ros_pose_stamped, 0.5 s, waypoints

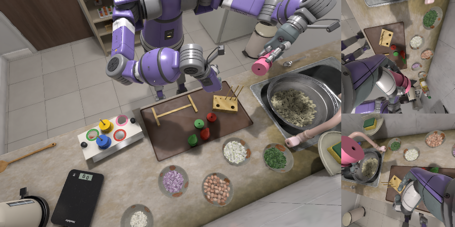R 465 60 299, -55 64 -53, 73 7 -68, 5, tips 18 31 105, 19 58 106, 6 43 73, -10 40 65. L 538 165 400, 42 -91 -6, 18 2 98, 32, tips 16 -22 124, 24 -68 125, 6 -69 125, -10 -43 56. Base. Camera 814 -256 855, -42 13 -90, 34 94 -2
right_pose: {position: {x: 0.4648, y: 0.0595, z: 0.2993}, orientation: {x: -0.682, y: -0.549, z: 0.018, w: 0.483}}
right_gripper: {position: 0.0047}
right_thumb: {thumb_x: 0.0176, thumb_y: 0.0311, thumb_z: 0.1050}
right_index: {index_x: 0.0186, index_y: 0.0581, index_z: 0.1057}
right_middle: {middle_x: 0.0062, middle_y: 0.0434, middle_z: 0.0732}
right_ring: {ring_x: -0.0100, ring_y: 0.0402, ring_z: 0.0651}
left_pose: {position: {x: 0.5382, y: 0.1652, z: 0.3997}, orientation: {x: 0.695, y: 0.216, z: 0.090, w: 0.680}}
left_gripper: {position: 0.0320}
left_thumb: {thumb_x: 0.0156, thumb_y: -0.0219, thumb_z: 0.1238}
left_index: {index_x: 0.0244, index_y: -0.0685, index_z: 0.1248}
left_middle: {middle_x: 0.0062, middle_y: -0.0694, middle_z: 0.1249}
left_ring: {ring_x: -0.0099, ring_y: -0.0432, ring_z: 0.0559}
base: {forward: 0.0000, left: 0.0000, turn_left: 0.000}

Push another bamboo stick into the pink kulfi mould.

right_pose: {position: {x: 0.4631, y: 0.1094, z: 0.2504}, orientation: {x: -0.616, y: -0.732, z: -0.003, w: 0.291}}
right_gripper: {position: 0.0064}
right_thumb: {thumb_x: 0.0176, thumb_y: 0.0311, thumb_z: 0.1059}
right_index: {index_x: 0.0176, index_y: 0.0622, index_z: 0.1077}
right_middle: {middle_x: 0.0061, middle_y: 0.0434, middle_z: 0.0742}
right_ring: {ring_x: -0.0100, ring_y: 0.0402, ring_z: 0.0661}
left_pose: {position: {x: 0.5389, y: 0.1652, z: 0.3998}, orientation: {x: 0.695, y: 0.218, z: 0.091, w: 0.679}}
left_gripper: {position: 0.0166}
left_thumb: {thumb_x: 0.0209, thumb_y: -0.0622, thumb_z: 0.1076}
left_index: {index_x: 0.0215, index_y: -0.0501, index_z: 0.1187}
left_middle: {middle_x: 0.0051, middle_y: -0.0492, middle_z: 0.1163}
base: {forward: 0.0001, left: -0.0002, turn_left: 0.000}
